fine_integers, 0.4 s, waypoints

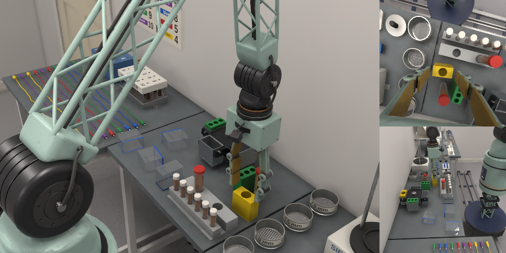R 586 67 107, 0 0 -100, -11 99 0, 82. Camera -90 -620 913, 48 69 -54, 82 -57 1
58562,6689,10734,-1793,31340,-22,8214

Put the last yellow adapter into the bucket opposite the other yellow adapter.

58517,6686,8820,-1789,31346,-33,8214
